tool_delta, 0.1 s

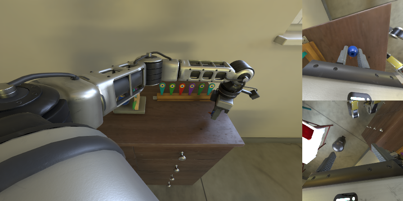R 308 92 -48, 0 100 0, -71 0 70, 110. L 282 403 334, 0 100 0, -46 0 -89, 29. Base. Head 45 44. Camera 444, 0 69 72, 100 0 0

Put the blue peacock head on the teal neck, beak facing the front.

R500500500 L471514456500500485471 B500500500 E499500
